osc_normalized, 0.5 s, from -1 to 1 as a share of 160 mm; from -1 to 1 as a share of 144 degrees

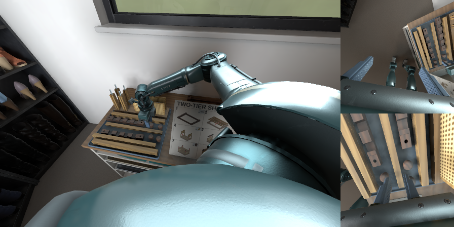R 470 -235 97, 0 0 -100, 60 -80 0, 30. L 526 169 436, 0 0 -100, 0 -100 0, 110. Base. Head -42 47. Camera 88 -53 608, 51 -46 -73, -67 -74 0

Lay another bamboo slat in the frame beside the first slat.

[0.498, 0.379, -0.223, 0.000, 0.000, 0.000, 0.45, 0.000, 0.000, 0.000, 0.000, 0.000, 0.000, -1.00, 0.000, 0.000, 0.000, 0.000, 0.000]
